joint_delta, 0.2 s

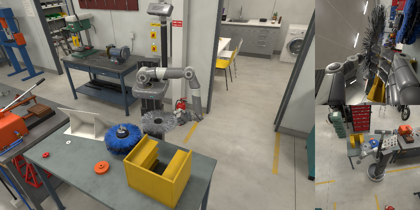R joints -95 79 -13 92 -101 142 -73, 296 306 237, 63 -68 37, 25 -28 -93, 19, tips 0 -24 177, 30 18 177, 0 18 177, -30 18 177. Torso joints 964. Base. Camera 1552 553 1192, -80 -24 -55, -26 96 -4

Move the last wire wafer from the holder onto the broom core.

R553483487538520512500485t500528486i500489497m500489497r500490498 T498 B500500500
